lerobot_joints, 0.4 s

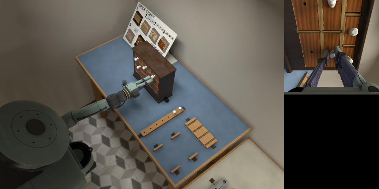R joints -98 66 82 125 -22 -29 43, 790 234 162, 100 0 1, -1 0 100, 15. Torso joints 597. Base. Camera 217 -504 1339, 34 47 -82, 81 -58 0
{"j1.pos": -98.1, "j2.pos": 65.7, "j3.pos": 82.4, "j4.pos": 124.6, "j5.pos": -22.4, "j6.pos": -28.8, "j7.pos": 42.9, "grip.pos": 13, "t1.pos": 596.8, "forward.pos": 0.0, "left.pos": 0.0, "turn_left.pos": 0.0}

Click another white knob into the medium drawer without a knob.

{"j1.pos": -97.9, "j2.pos": 65.6, "j3.pos": 82.4, "j4.pos": 124.5, "j5.pos": -22.3, "j6.pos": -28.9, "j7.pos": 42.9, "grip.pos": 23, "t1.pos": 596.7, "forward.pos": 0.1, "left.pos": -0.1, "turn_left.pos": 0.0}
